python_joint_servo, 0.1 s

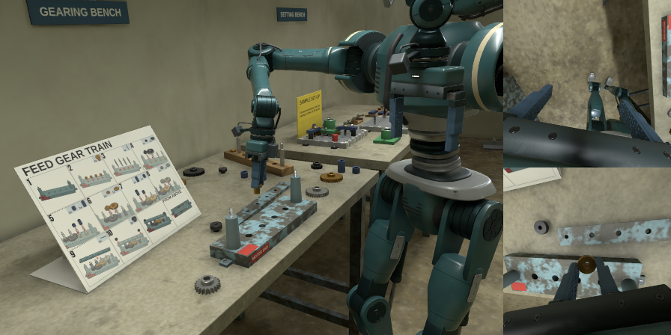R joints 99 51 -118 118 -105 64 -61, 423 -206 106, 17 1 -99, -73 -67 -13, 29. L joints -14 129 27 129 -55 73 -132, 324 261 307, 0 0 -100, 0 -100 0, 110. Torso joints 484. Base. Camera 892 765 492, -40 -86 -30, -90 44 -6
right.servo_j([1.723, 0.882, -2.060, 2.055, -1.829, 1.124, -1.073])
right.gripper.move(0.029)
left.servo_j([-0.244, 2.250, 0.463, 2.249, -0.958, 1.279, -2.311])
left.gripper.move(0.110)
torso.move(0.484)
base.move(0.000, 0.000, 0.000)

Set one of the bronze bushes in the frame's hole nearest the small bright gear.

right.servo_j([1.681, 0.714, -2.029, 1.908, -1.800, 1.081, -1.139])
right.gripper.move(0.000)
left.servo_j([-0.247, 2.248, 0.460, 2.251, -0.963, 1.274, -2.311])
torso.move(0.486)
